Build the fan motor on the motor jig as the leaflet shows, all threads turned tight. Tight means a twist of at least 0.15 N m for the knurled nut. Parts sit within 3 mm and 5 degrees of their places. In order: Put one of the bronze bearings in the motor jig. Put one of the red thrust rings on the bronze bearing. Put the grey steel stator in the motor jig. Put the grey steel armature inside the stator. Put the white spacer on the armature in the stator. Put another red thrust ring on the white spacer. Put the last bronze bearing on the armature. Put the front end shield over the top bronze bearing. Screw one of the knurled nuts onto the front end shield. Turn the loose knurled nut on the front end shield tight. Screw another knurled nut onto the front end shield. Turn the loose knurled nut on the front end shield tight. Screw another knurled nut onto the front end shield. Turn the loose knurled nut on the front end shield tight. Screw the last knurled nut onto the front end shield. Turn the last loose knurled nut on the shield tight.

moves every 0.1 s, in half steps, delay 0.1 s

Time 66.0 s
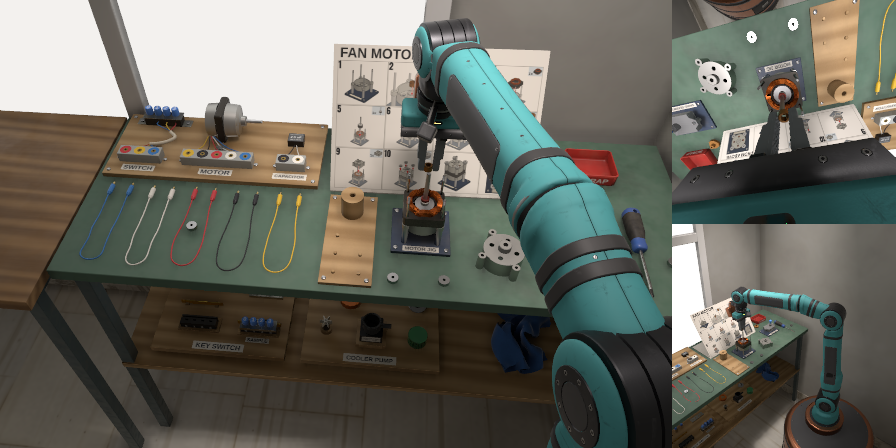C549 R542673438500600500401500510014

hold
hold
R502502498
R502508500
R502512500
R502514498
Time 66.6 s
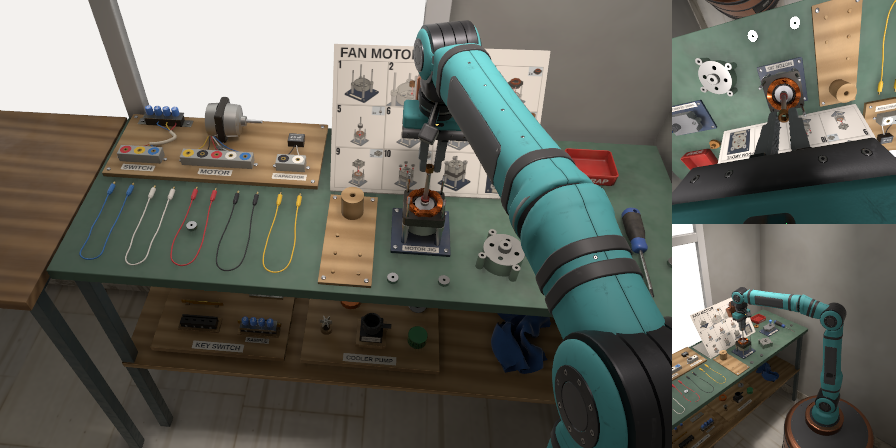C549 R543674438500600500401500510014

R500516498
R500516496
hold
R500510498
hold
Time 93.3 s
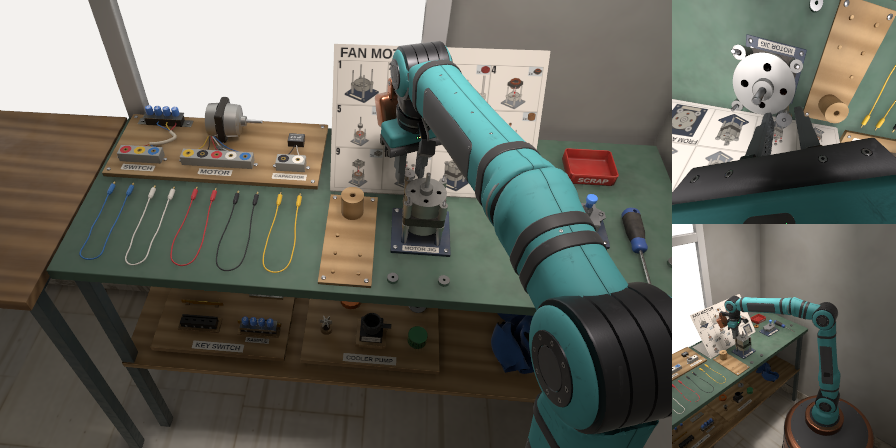C549 R536687446500600500409500458029

R501496496500348500500
R500496497500348500500
R501498497500348500500
R501498497500348500500
R502498498500348500500
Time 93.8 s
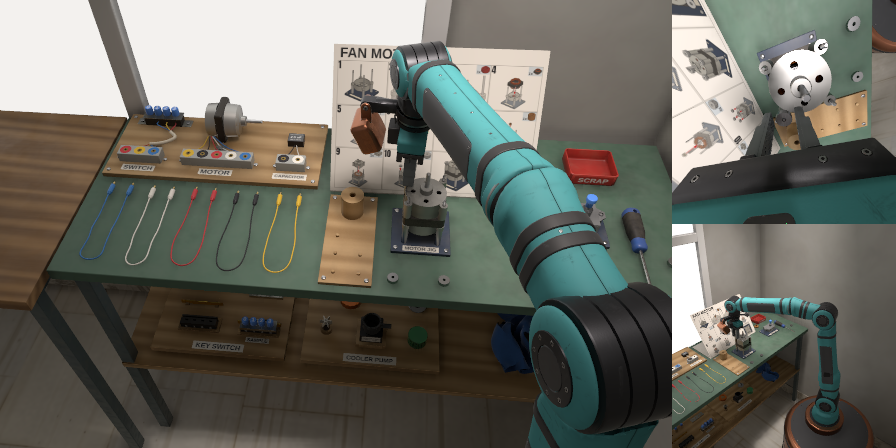C549 R536687446500600500489500401029

R500496498500348500500
R501496498500348500500
R501496498500348500500
R500498497500364500470
R500498497500440500500
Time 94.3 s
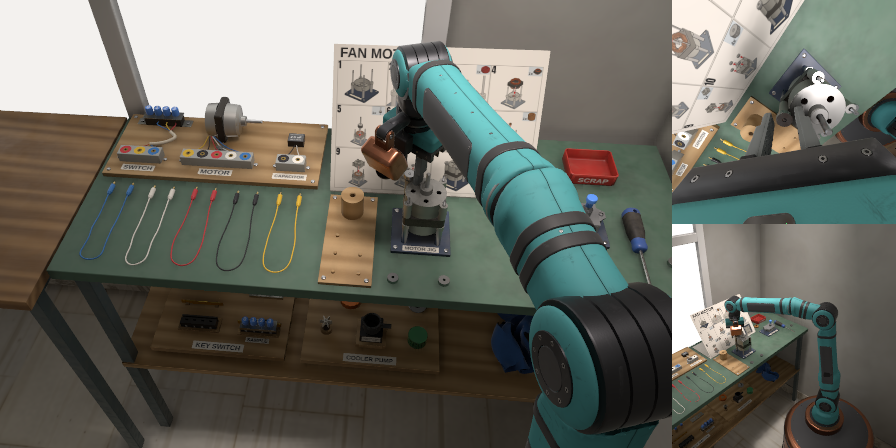C549 R536687446500600500579500438029

R501498497500528500500
R501498497500600500500
R501498497500634500500
R501498497500646500500
R500498497500650500500
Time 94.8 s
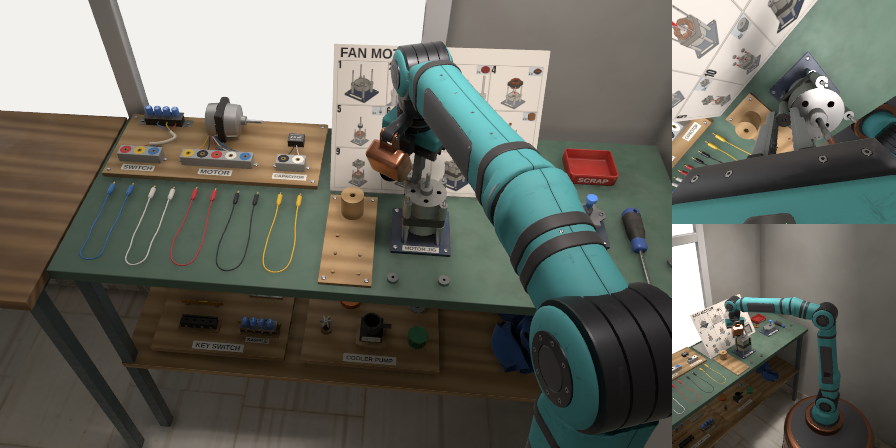C549 R536687446500600500573500432018

R500498497500652500500
R499498497499652502500
R500498498500652502500
R500498498500652502500
R500498498500652500500
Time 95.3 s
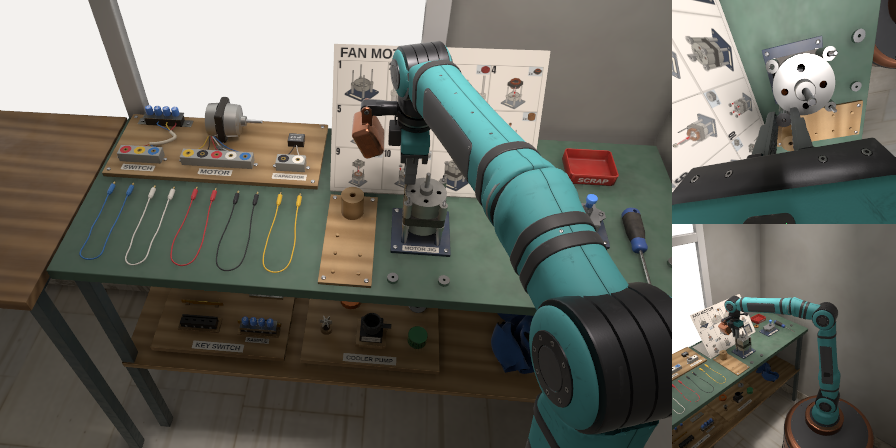C549 R536687446500600500481500402018

R499498498500652500500
R499498498500650500500
R500498500500650500500
R500498500500652500500
R500498500500652500500
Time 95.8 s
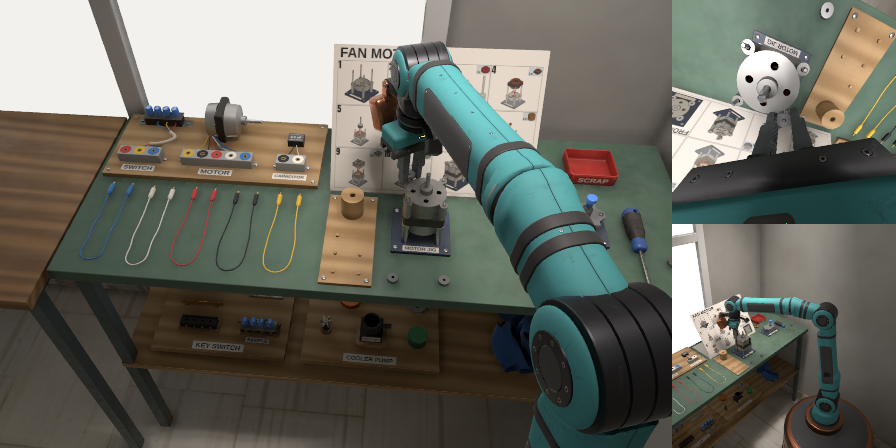C549 R536687446500600500407500464018

R500498500502652500500
R500496500502652500500
R500496500502652500500
R502496499502652499500
R502496499500652500500
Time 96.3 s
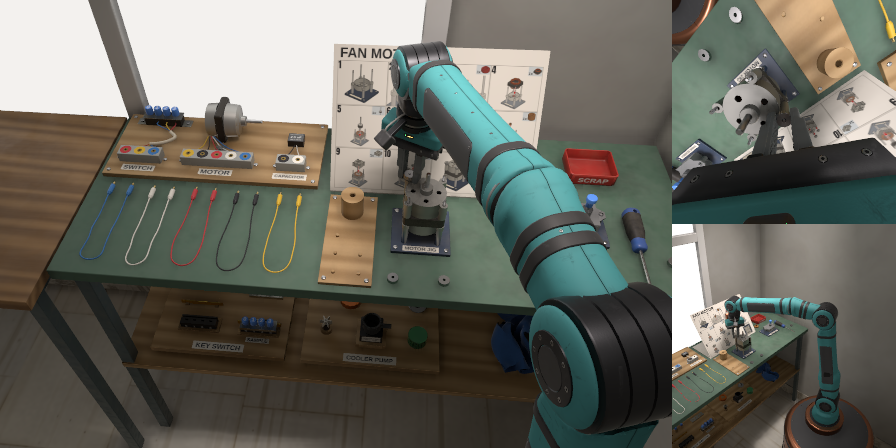C549 R536687446500600500421500561018

R501496498500652500500
R501496498500652500500
R501496498500652500500
R500496498500652500500
R502496498500650500500
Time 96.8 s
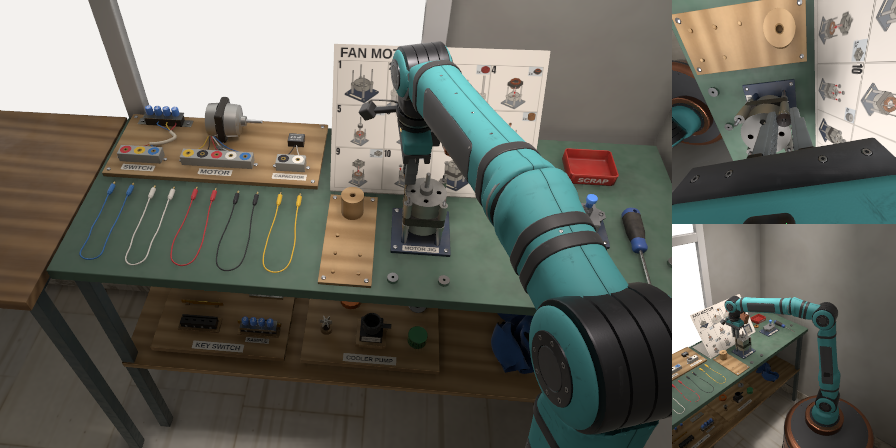C549 R536687446500600500510500599018

R501496497500650500500
R501496497500644500500
R502496499500606500500
R501496498500564500500
hold
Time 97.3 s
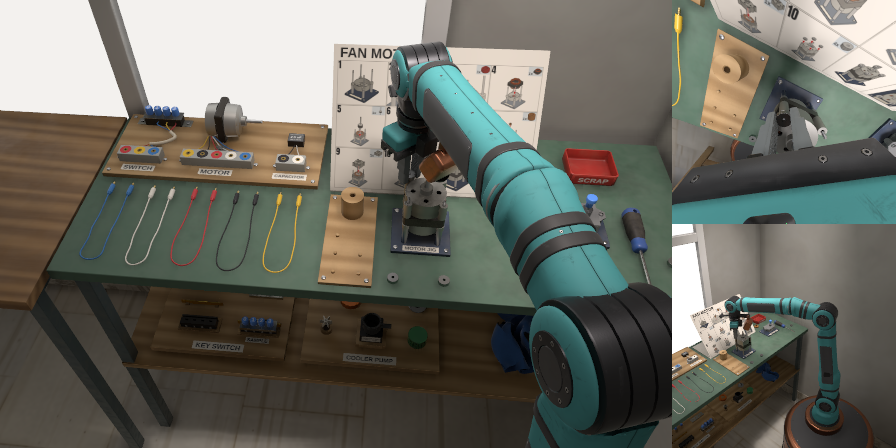C549 R536688446500600500587500549018

hold
hold
hold
R501496498500454500511
R501496498500408500500
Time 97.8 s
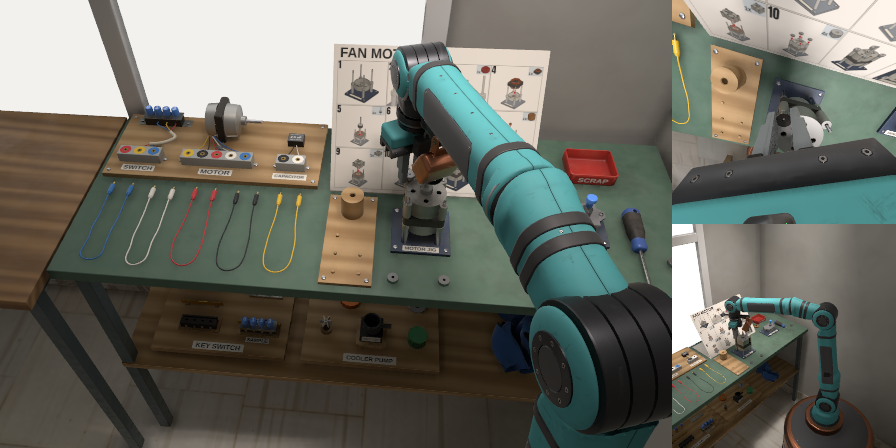C549 R536688446500600500593500538018

R501496498500370500500
R500498496500356500500
R500498497500352500500
R500498497500350500500
R501496497502348499500
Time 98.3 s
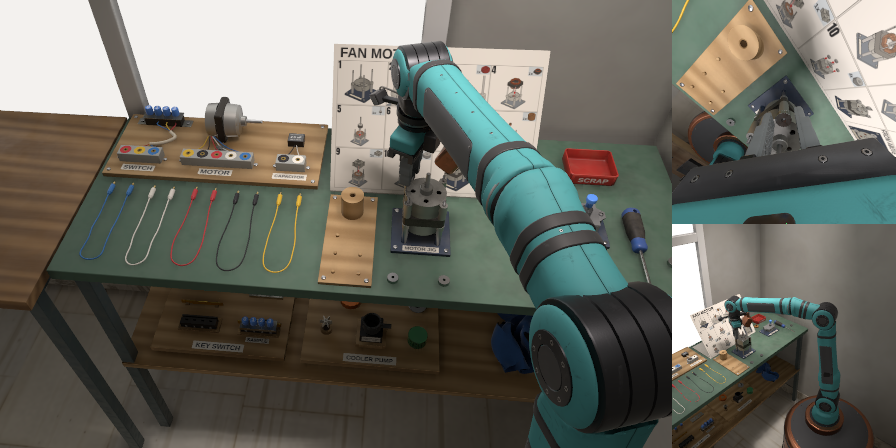C549 R536687446500600500542500591029

R501496498502348500500
R500496496502348500500
R501498496500348500500
R501498498500348500500
R501498498500348500500
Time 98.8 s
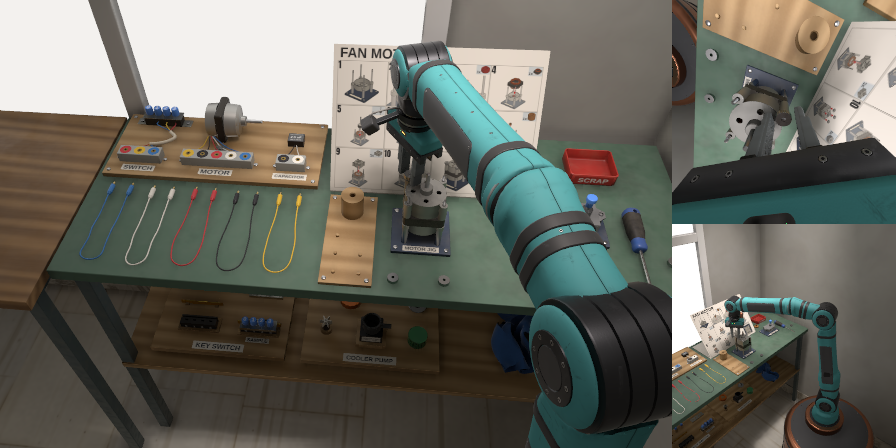C549 R536687446500600500445500583029

R500496497501348501500
R501496497501348502500
R501496497501348502500
R502498498500350500500
R500498498502350500500
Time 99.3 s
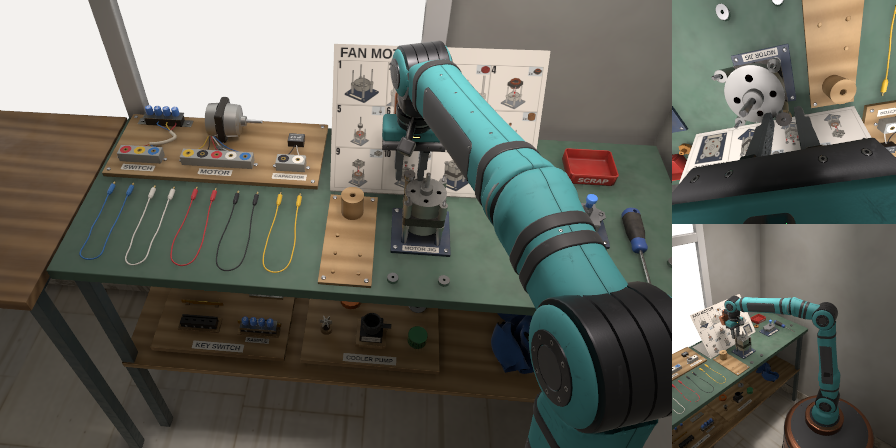C549 R536687446500600500400500496029

R500498498502348500500
R502496496502348501500
R501496496500348500500
R500496497500348500500
R501498497500348500500
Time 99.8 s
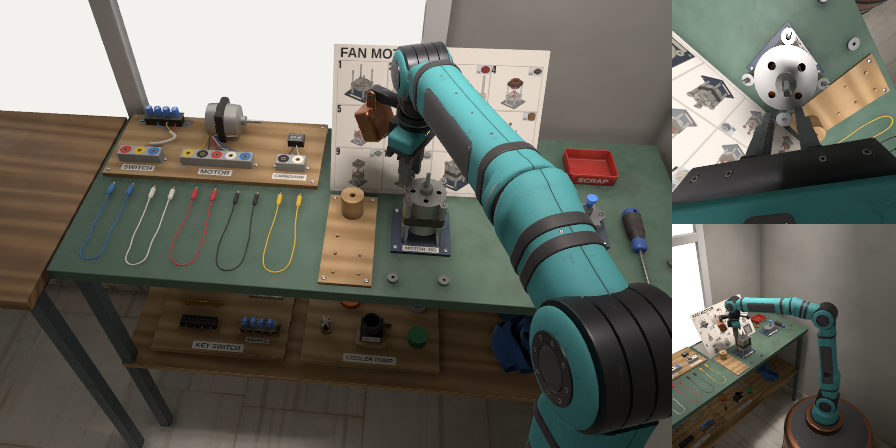C549 R536687446500600500450500413029

R501498497500348500500
R502498498500350500500
R500496498500350500500
R501496498500348500500
R501498498500348500500
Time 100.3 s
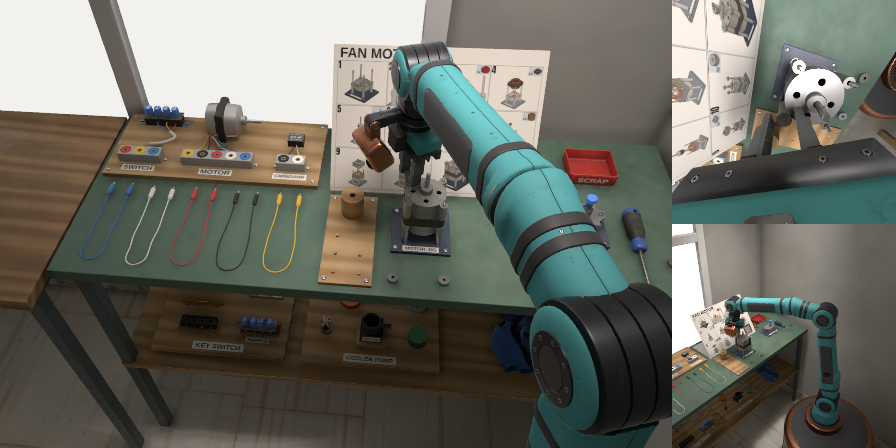C549 R536687446500600500548500412029

R500498497500362500471
R500498497500438500500
R501498497500528500500
R501498497500600500500
R501498497500636500500
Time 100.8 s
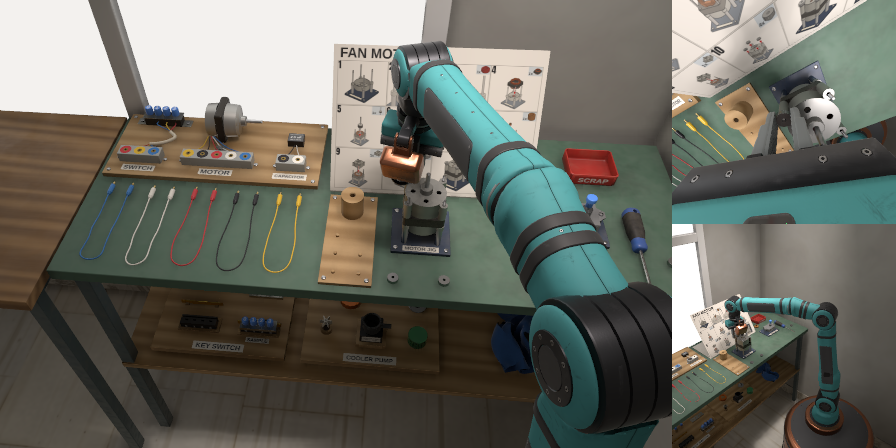C549 R536687446500600500592500461019

R501498497500646500500
R500498497500650500500
R500498497500650500500
R499496497500652500500
R498496498500652500500
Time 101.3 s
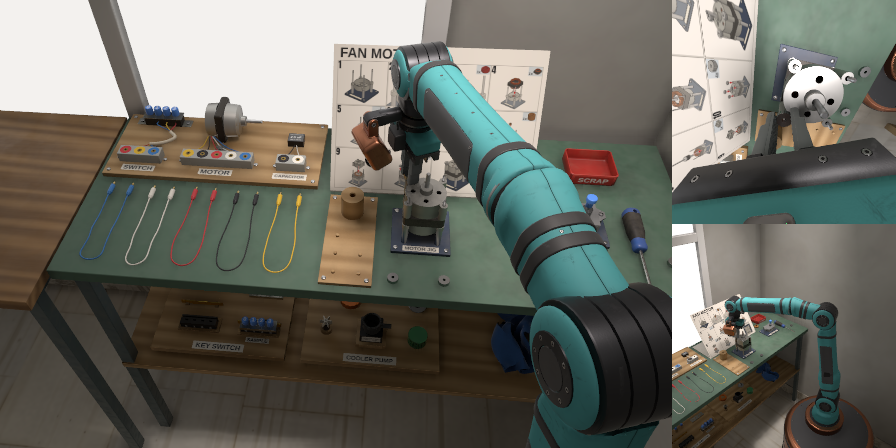C549 R536687446500600500522500402019

R500496498500652500500
R500496498500652500500
R499496498501652502500
R500496500501652502500
R500496500501652501500
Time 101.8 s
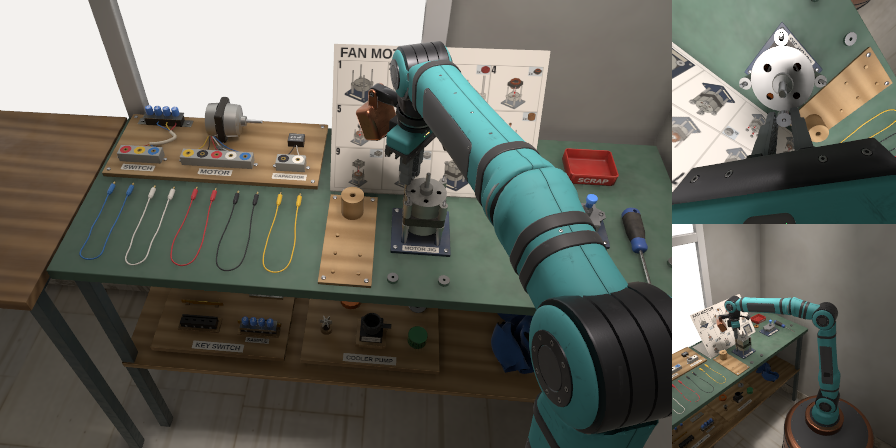C549 R536687446500600500428500430019

R500496500502652501500
R500496500502652501500
R500496500500652500500
R500496500500650500500
R500496500500650500500
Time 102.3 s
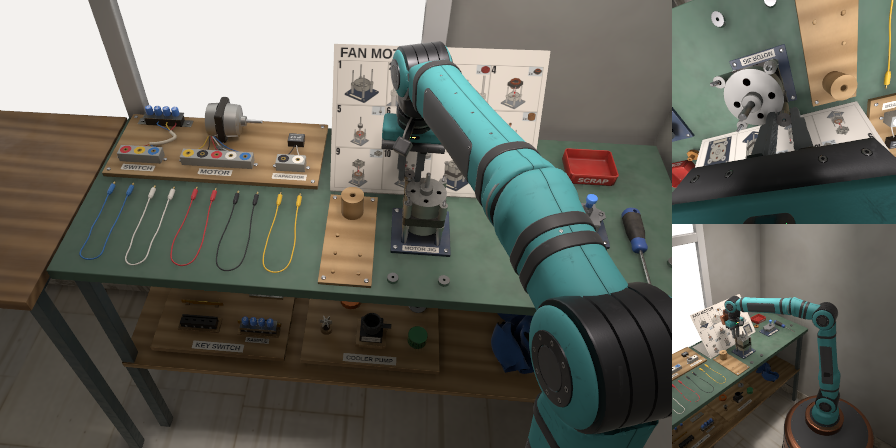C549 R536688446500600500403500525019

R502496499502652499500
R502496499502652499500
R501496498501652498500
R501496498500652500500
R501496498500652500500
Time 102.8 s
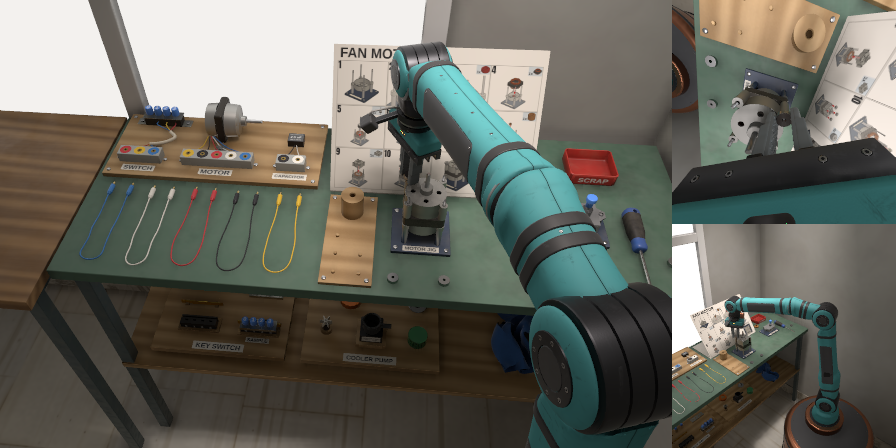C549 R536688446500600500470500595019

R502496498500652500500
R502496498500652500500
R501496497500652500500
R501496497500644500500
R500496497500606500500
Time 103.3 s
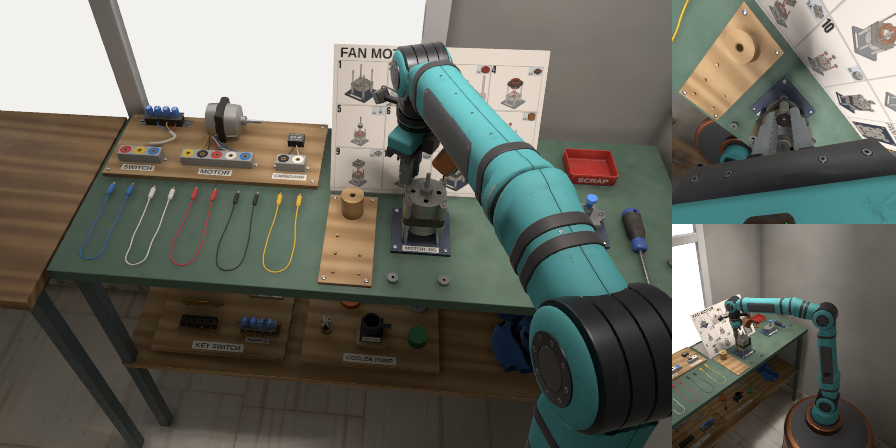C549 R536688446500600500565500576019

R501496498500562500500
hold
hold
hold
hold
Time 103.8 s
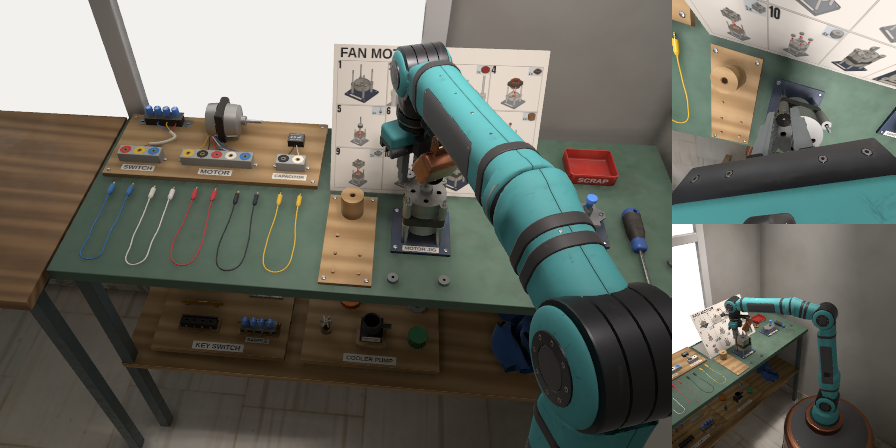C549 R536688446500600500592500538019

R501496498500456500510
R501496498500410500500
R501496498500370500500
R500496496500356500500
R500496497500350500500
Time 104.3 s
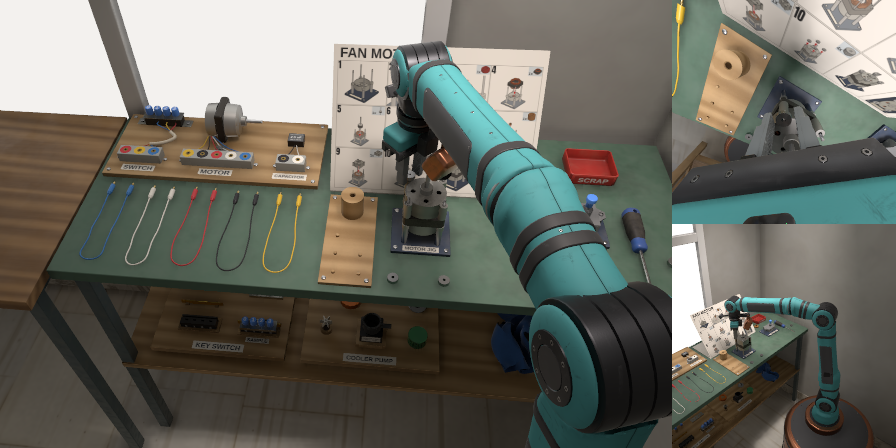C549 R536687446500600500574500568029

R500498497500350500500
R501498497500348500500
R501498498502348500500
R500496496502348500500
R501496496502348500500
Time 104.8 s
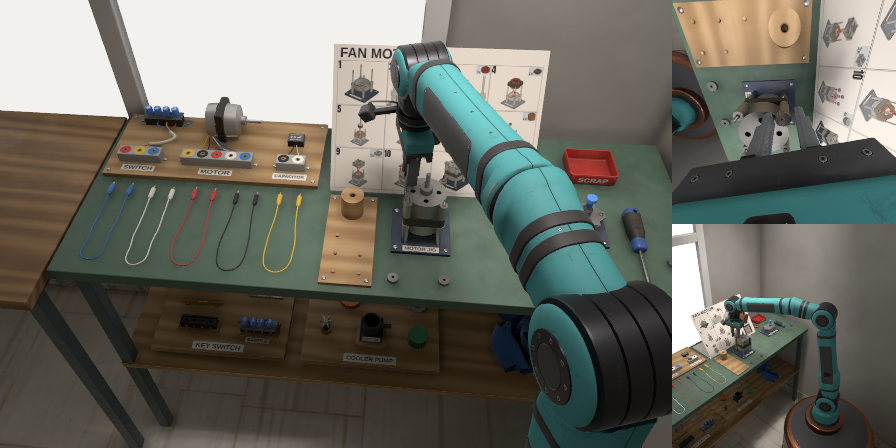C549 R536688446500600499492501600029

R501496498500348500500
R501498498500348500500
R500498497500348500500
R501498497501348502500
R501496497501350502500
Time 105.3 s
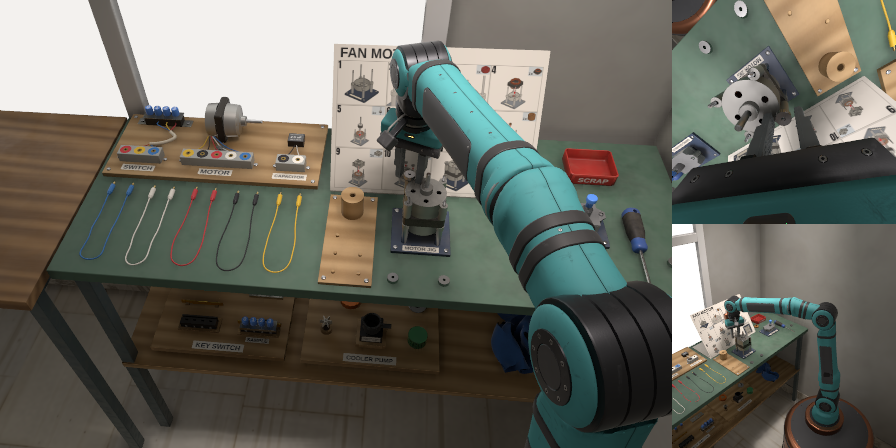C549 R536687446500600500407500536029

R502496498500350502500
R500496498500350500500
R501498496500348500500
R499498497502348501500
R500498497502348501500
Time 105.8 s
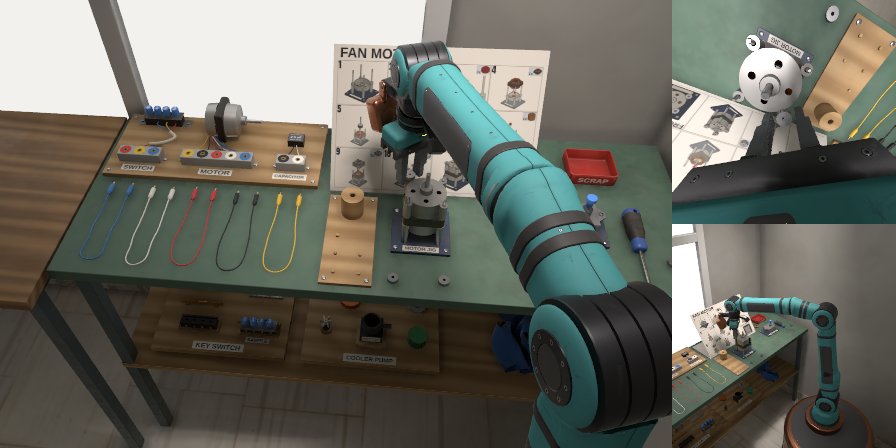C549 R536687446500600500420500440029

R500496497500348500500
R501496497500348500500
R501498497500348500500
R502498498500348500500
R502498498500348500500
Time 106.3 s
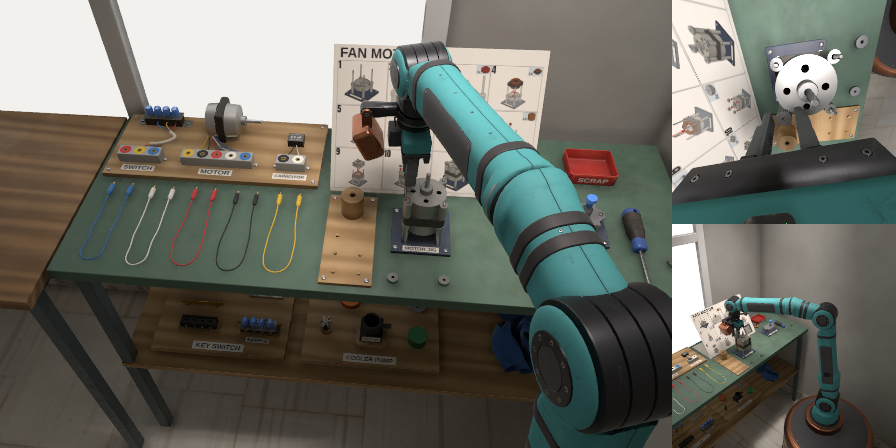C549 R536687446500600500509500400029

R501496498500348500500
R501496498500350500500
R500498497500364500471
R500498497500440500500
R501498497500526500500
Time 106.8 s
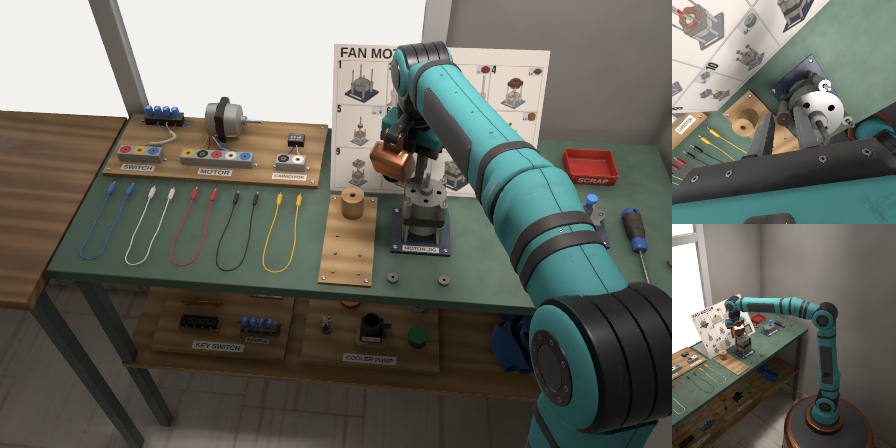C549 R536687446500600500589500454020

R501498497500598500500
R501498497500634500500
R501498497500648500500
R500498497500650500500
R500498497500652500500
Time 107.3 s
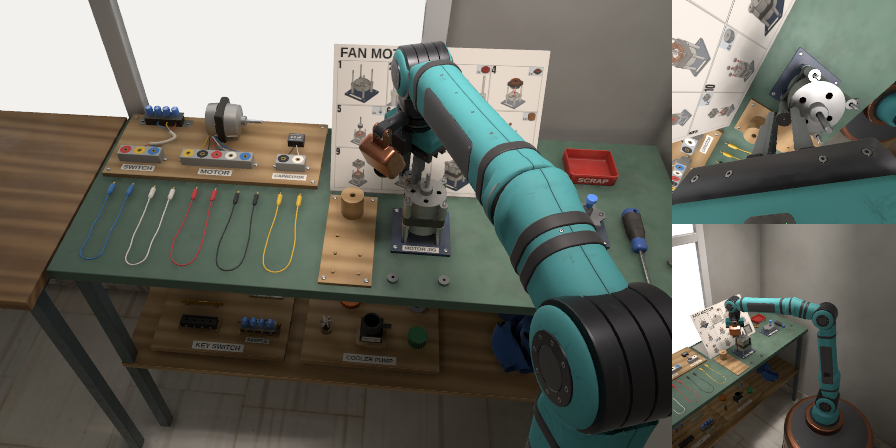C549 R536687446500600500559500419019

R499498497500652500500
R500498498500652500500
R500498498500652500500
R500498498500652500500
R499498498500652500500
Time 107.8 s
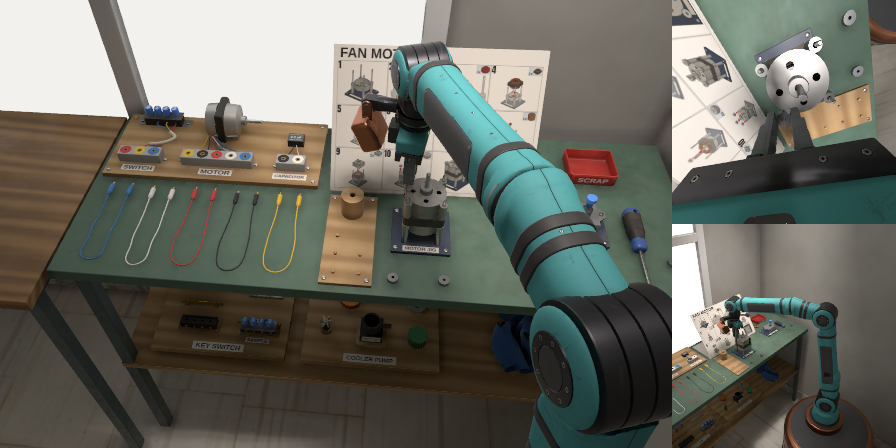C549 R536687446500600500462500408019

R499498498500650500500
R500498500500650500500
R500498500500652500500
R500498500502652501500
R500496500502652500500
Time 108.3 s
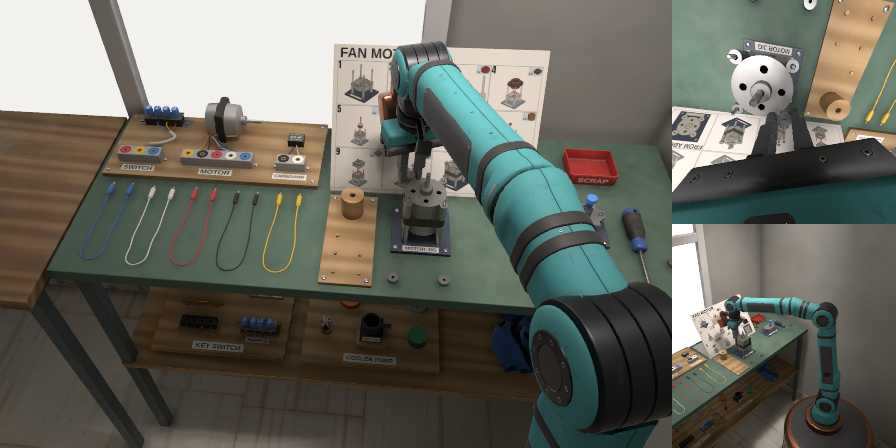C549 R536687446500600499401500484019

R500496500502652500500
R500496500502652500500
R502496499502652499500
R502496499502652499500
R501496498500652500500
